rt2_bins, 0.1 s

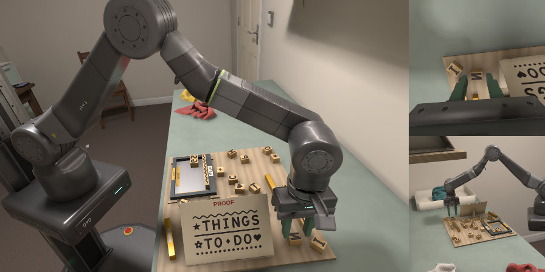R 713 58 58, 0 0 -100, -90 -44 0, 37. Base. Camera 681 -294 519, -38 76 -53, 92 39 -9

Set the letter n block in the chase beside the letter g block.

0 128 128 124 128 128 128 168 128 128 128
